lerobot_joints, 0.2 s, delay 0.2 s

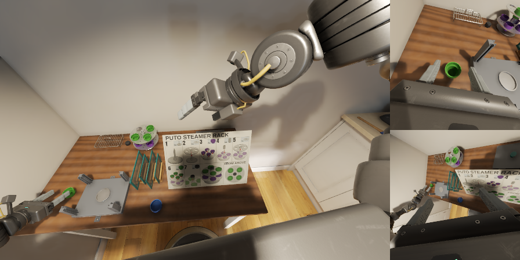R joints 123 34 -76 144 -68 6 22, 394 -78 1302, 39 50 -77, 27 -87 -42, 110. L joints 27 84 -91 93 28 3 -102, 433 576 892, 80 -19 -57, -24 -97 0, 68. Torso joints 841. Base. Camera 129 -14 1536, 67 -12 -73, -18 -98 0
{"right_j1.pos": 123.4, "right_j2.pos": 34.4, "right_j3.pos": -76.2, "right_j4.pos": 143.9, "right_j5.pos": -67.7, "right_j6.pos": 5.9, "right_j7.pos": 22.1, "right_grip.pos": 100, "left_j1.pos": 27.4, "left_j2.pos": 84.3, "left_j3.pos": -91.1, "left_j4.pos": 93.5, "left_j5.pos": 27.8, "left_j6.pos": 3.1, "left_j7.pos": -102.1, "left_grip.pos": 62, "t1.pos": 840.9, "forward.pos": 0.0, "left.pos": 0.0, "turn_left.pos": 0.0}

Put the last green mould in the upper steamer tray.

{"right_j1.pos": 123.4, "right_j2.pos": 34.4, "right_j3.pos": -76.2, "right_j4.pos": 143.8, "right_j5.pos": -67.7, "right_j6.pos": 5.9, "right_j7.pos": 22.1, "right_grip.pos": 100, "left_j1.pos": 27.5, "left_j2.pos": 83.7, "left_j3.pos": -91.0, "left_j4.pos": 92.7, "left_j5.pos": 27.4, "left_j6.pos": 3.2, "left_j7.pos": -102.1, "left_grip.pos": 62, "t1.pos": 840.8, "forward.pos": 0.0, "left.pos": 0.0, "turn_left.pos": 0.0}
